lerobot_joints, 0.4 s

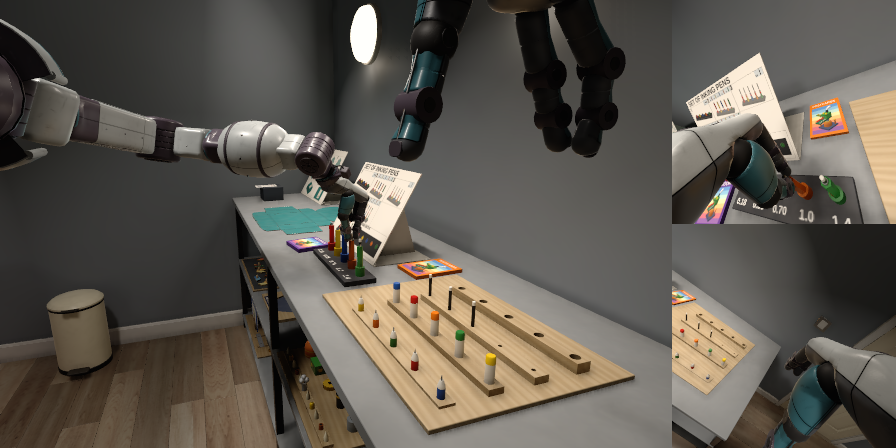R joints 42 108 -4 130 88 -61 43, 546 -408 406, 0 0 -100, 100 0 0, 119, tips 21 -14 152, 30 130 154, 6 130 155. L joints 93 61 -77 104 42 -74 74, 780 378 118, 1 2 -100, -90 -44 -2, 0, tips 21 -39 153, 25 -63 155, 9 -54 85. Torso joints 462. Base. Camera 323 -657 415, 36 90 -23, 93 -37 -2
{"right_j1.pos": 42.3, "right_j2.pos": 108.3, "right_j3.pos": -3.6, "right_j4.pos": 130.2, "right_j5.pos": 88.2, "right_j6.pos": -60.7, "right_j7.pos": 43.4, "right_grip.pos": 100, "right_thumb_x.pos": 21.3, "right_thumb_y.pos": -13.5, "right_thumb_z.pos": 151.9, "right_index_x.pos": 30.0, "right_index_y.pos": 129.6, "right_index_z.pos": 153.6, "right_middle_x.pos": 5.7, "right_middle_y.pos": 130.3, "right_middle_z.pos": 154.5, "left_j1.pos": 93.2, "left_j2.pos": 60.7, "left_j3.pos": -77.2, "left_j4.pos": 103.6, "left_j5.pos": 41.8, "left_j6.pos": -74.2, "left_j7.pos": 74.3, "left_grip.pos": 0, "left_thumb_x.pos": 21.0, "left_thumb_y.pos": -38.8, "left_thumb_z.pos": 153.3, "left_index_x.pos": 25.2, "left_index_y.pos": -63.1, "left_index_z.pos": 154.6, "left_middle_x.pos": 8.8, "left_middle_y.pos": -54.5, "left_middle_z.pos": 84.8, "t1.pos": 462.2, "forward.pos": 0.0, "left.pos": 0.0, "turn_left.pos": 0.0}

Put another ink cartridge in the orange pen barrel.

{"right_j1.pos": 42.3, "right_j2.pos": 108.3, "right_j3.pos": -3.5, "right_j4.pos": 130.2, "right_j5.pos": 88.2, "right_j6.pos": -60.7, "right_j7.pos": 43.4, "right_grip.pos": 100, "right_thumb_x.pos": 21.2, "right_thumb_y.pos": -13.5, "right_thumb_z.pos": 151.9, "right_index_x.pos": 30.0, "right_index_y.pos": 129.5, "right_index_z.pos": 153.6, "right_middle_x.pos": 5.7, "right_middle_y.pos": 130.2, "right_middle_z.pos": 154.5, "left_j1.pos": 93.1, "left_j2.pos": 60.7, "left_j3.pos": -77.2, "left_j4.pos": 103.6, "left_j5.pos": 41.7, "left_j6.pos": -74.2, "left_j7.pos": 74.3, "left_grip.pos": 16, "left_thumb_x.pos": 21.9, "left_thumb_y.pos": -29.6, "left_thumb_z.pos": 153.5, "left_index_x.pos": 23.0, "left_index_y.pos": -82.9, "left_index_z.pos": 155.5, "left_middle_x.pos": 8.8, "left_middle_y.pos": -54.4, "left_middle_z.pos": 91.8, "t1.pos": 462.2, "forward.pos": 0.1, "left.pos": 0.2, "turn_left.pos": 0.0}
